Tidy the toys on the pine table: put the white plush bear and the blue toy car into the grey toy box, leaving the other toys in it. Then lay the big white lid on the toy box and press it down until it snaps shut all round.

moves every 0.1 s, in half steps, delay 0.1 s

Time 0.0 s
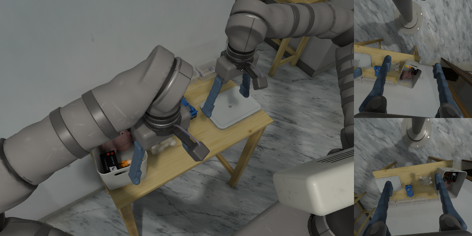C552 R543645376500600500417500445124e620598403 L500635323500600500417500444124e435595276

hold
L499512510
L495532528502502501500
L491556552504504501500
L488576570504506501500
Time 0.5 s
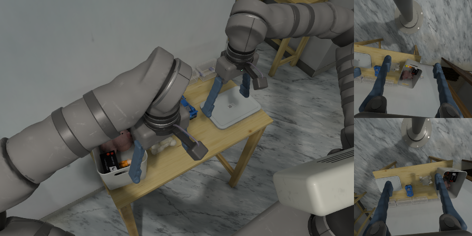C552 R543645376500600500417500445124e620598403 L500639326500600501416500445124e435597278

L488588583505506504500
L490594590505504504500
L491594594507504505500
L493594595
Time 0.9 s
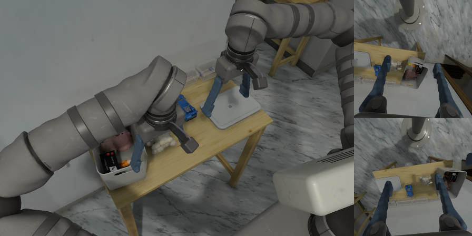C552 R543645376500600500417500445124e620598403 L498655341498600503415500448124e436604287

L494592597504502506500
L496590598504502506500
L497588601506500508500
L499588601e530548567
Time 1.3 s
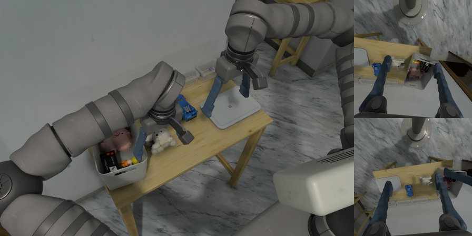C552 R543645376500600500417500445124e620598403 L497670357495600504414498449124e439611297

L501588602506498508500e537548570
L505586603504498508500e543548572
L506584604505496510500e551544573
L508582604503494510500
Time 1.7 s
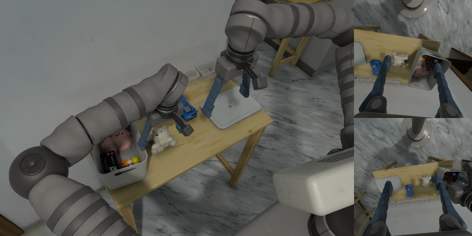C552 R543645376500600500417500445124e620598403 L497685374491599505415495447124e446619310

L508582604503492510500
L510580605502492511500
L512578606502492511500
L515578605502490511500
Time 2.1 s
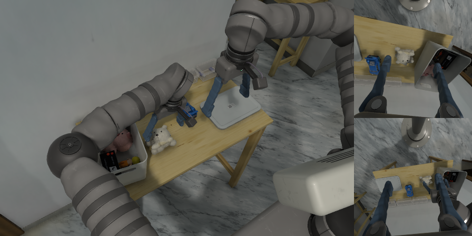C552 R543645376500600500417500445124e620598403 L499698391485599505418490444124e458626323

L514570589502490511500
L508560568502492511500
L504542544504494508500
hold
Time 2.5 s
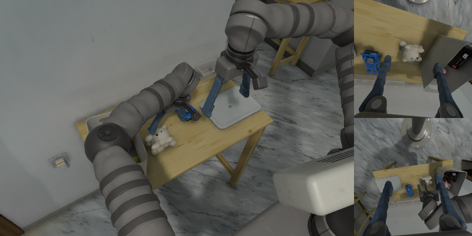C552 R543645376500600500417500445124e620598403 L501709404478598504422485440124e471632331

hold
L501502503502500501500
hold
hold
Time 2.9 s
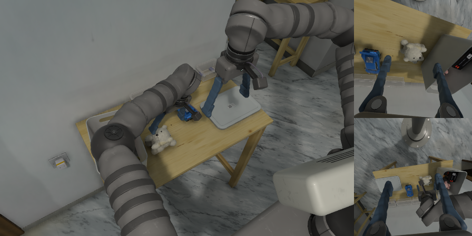C552 R543645376500600500417500445124e620598403 L501710405478597505422485439124e472632332

L490526503
L483552507e501540498
L476578509
L475588510
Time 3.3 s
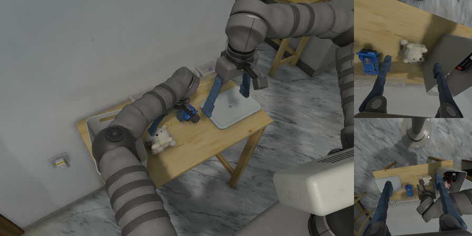C552 R543645376500600500417500445124e620598403 L499717406478597505422485439124e472637332

L476592509
L477592507
L480584504
L484572503502500501460
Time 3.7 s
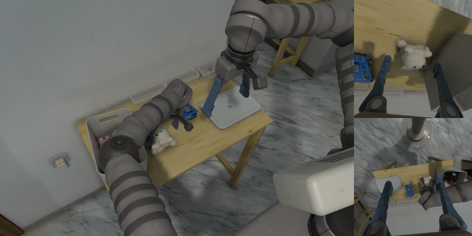C552 R543645376500600500417500445124e620598403 L495732407478597504422485439124e474647332

L490546503502500501460
L495520502502500501460
L499502502500500500460
L500496500500500500460
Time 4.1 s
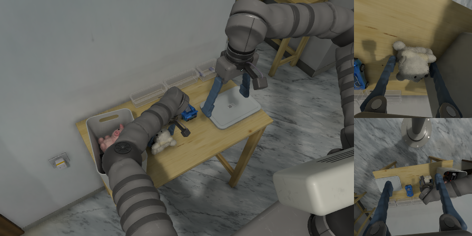C552 R543645376500600500417500445124e620598403 L493738407478597505422485439084e475650331

L500496500500500500490
L500496500500500500490
L500498500500500500490
L500498500500500500490
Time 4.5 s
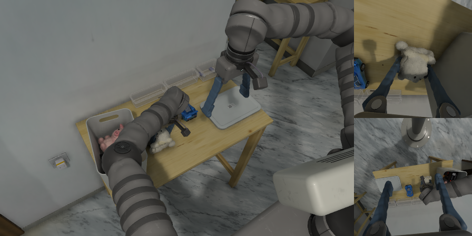C552 R543645376500600500417500445124e620598403 L493737408478597505422485439069e475650331

L500500500500500500490
L500500500500500500490
L500500500500500500490
L500500500500500500490
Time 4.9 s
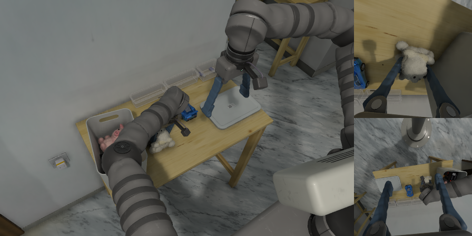C552 R543645376500600500417500445124e620598403 L493737408478597505422485439048e475650331

L501500498500500500490
L500500500500500500490
L500500500500500500490
L500500500500500500490
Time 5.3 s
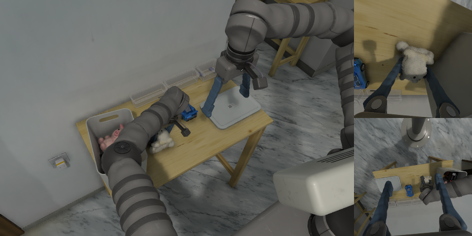C552 R543645376500600500417500445124e620598403 L493737407478597505422485439044e475650331

L500500500500500500490
L500500500500500500490
L500500500500500500490
L500496500500500500490
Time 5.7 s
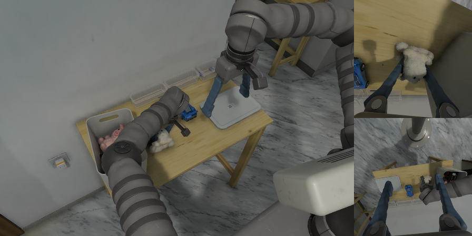C552 R543645376500600500417500445124e620598403 L493737407478597505422485439038e475650331

L500474500500500500490
L502446501500498500490e487472500
L508414503501488498490
L514396503501474498490
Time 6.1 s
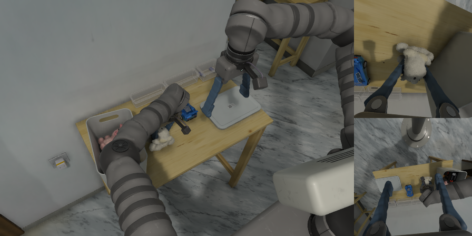C552 R543645376500600500417500445124e620598403 L494730408478597505423486438031e473646331

L521394501501464498490
L526398498501458498490
L523410495503456497490
L515416493503454497490
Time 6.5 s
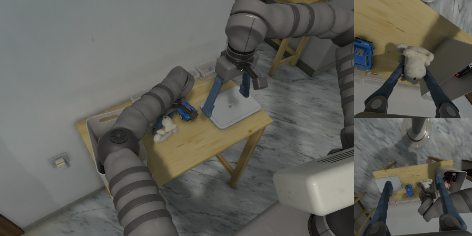C552 R543645376500600500417500445124e620598403 L497713408478598501439487422020e474636333

L506426487501454496490
L496432482501456498491e491468495
L487440476499456497491
L478444471499456497490
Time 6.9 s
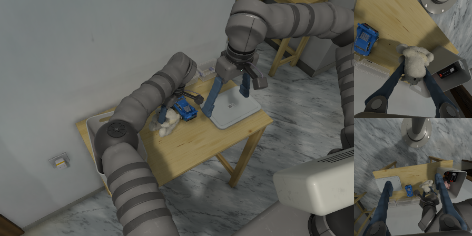C552 R543645376500600500417500445124e620598403 L498701405480598497461489408016e473630332

L467450465499454497492
L459454460499454497492
L449460457499454497492
L440464454497456497493
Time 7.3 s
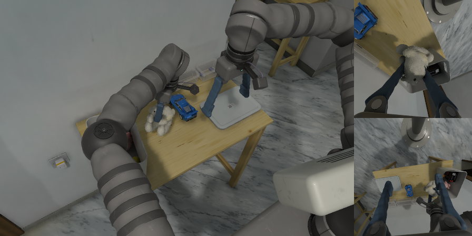C552 R543645376500600500417500445124e620598403 L491693399483598492486490401014e467625328

L432470451495456496493
L425474447495456496493
L418480442495456496493e437500449
L415486441495456496500
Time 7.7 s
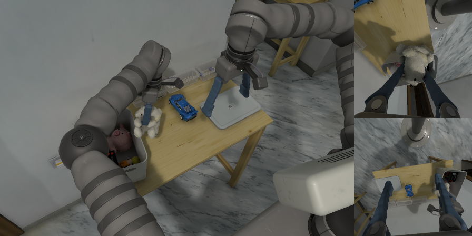C552 R543645376500600500417500445124e620598403 L479688390488598486512488401013e457623321

L412494442495456496493
L415500445493458495493
L432506457495464496493
L452512468497472497500
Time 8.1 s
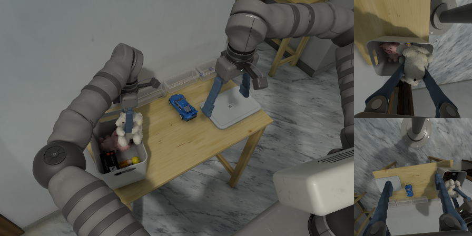C552 R543645376500600500417500445124e620598403 L465688381495598481535484408013e448624312

L474510483498484499500
hold
hold
hold
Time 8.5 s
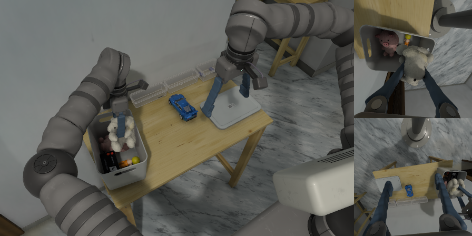C552 R543645376500600500417500445124e620598403 L462689379497598480541483411013e446625310

hold
L502524501
L504548499
L505574498
L506584496
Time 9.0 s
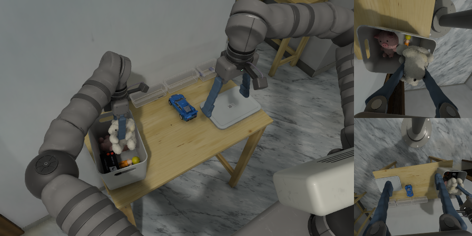C552 R543645376500600500417500445124e620598403 L462695379497598480541483410013e446629310

L506590496e499564497
L506592496
L508592496
L508590496
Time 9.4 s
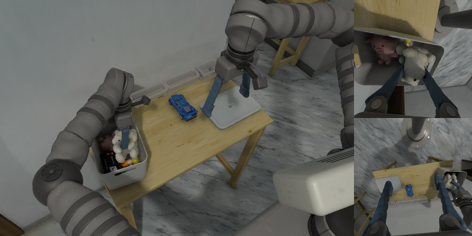C552 R543645376500600500417500445124e620598403 L463711378497598480541483411013e446639310

L506582496
L503574497
L501562498
L503556499
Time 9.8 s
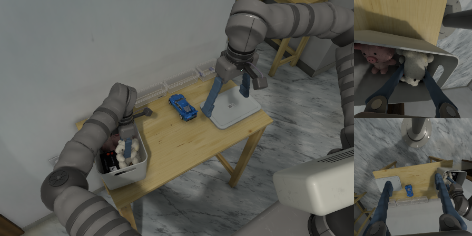C552 R543645376500600500417500445124e620598403 L464724377497598480541483411013e447647310

L502550501
L503546499500498500540
L500530500500498500540
L500514500500500500540
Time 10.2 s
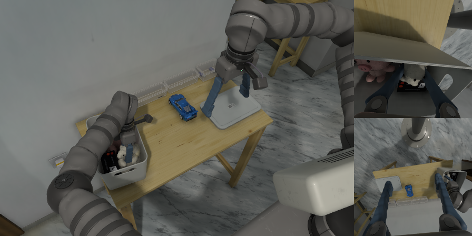C552 R543645376500600500417500445124e620598403 L464732377497598480542483411013e448651310

L500502500500500500540
L499500502502500501540
L500500500500500500540
L500500500500500500540
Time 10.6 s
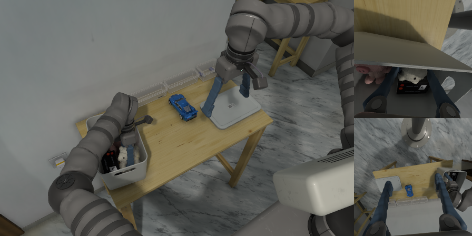C552 R543645376500600500417500445124e620598403 L464732377497598480542483411054e448652310

L500500500500500500540
L500500500500500500523
hold
hold
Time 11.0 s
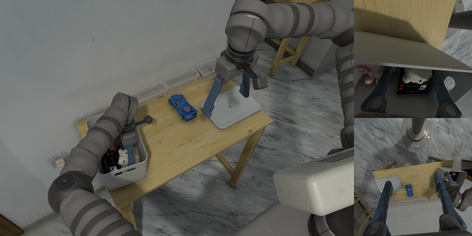C552 R543645376500600500417500445124e620598403 L464732377497598480542483411095e448652310

R493518519502500501500 L500474500
R489538538506502502500 L500446500
R482564564509504505500 L499412502e485456495
R479578579511504506500 L500396500
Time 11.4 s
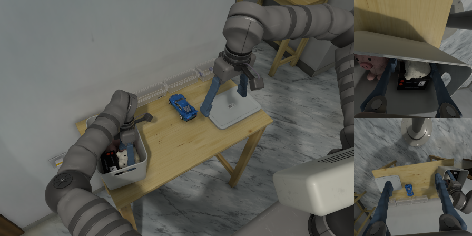C552 R542650381499600502416500445124e621600404 L464725377497598480542483411095e447647310

R475586591512504508500 L500386500
R476590595512504508497 L498382499501500498500
R475590597512502508500 L489384496504498495500
R477590598512502508494 L473390493510496491500
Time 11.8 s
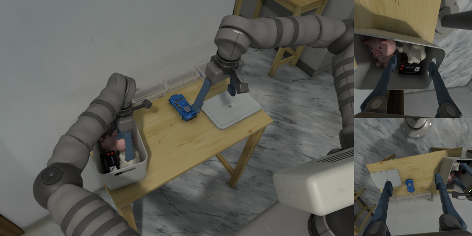C552 R538664397495600508415500447124e622609407 L464705377497598482542484411095e444636309

R475588597512502508500 L448402486516494484500
R477588598512502508496 L424414480522492478500
R477586598511500510500 L407422474525492477500
R476588600511500510497 L400428472527490478500e449496404
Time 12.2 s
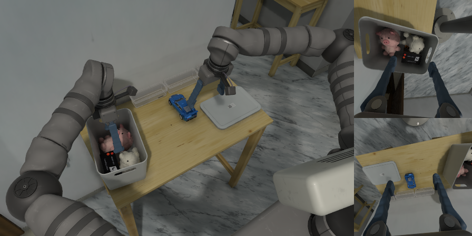C552 R534679413491599514415499448114e623617408 L453690374508599493544490411095e436631297

R478588600509498510500 L398430471526492479500e457498409
R478588600509498510496 L399432469528492480500
R477588598507498509500 L400432470529492483500
R477590596507498509500 L407432470531492485500
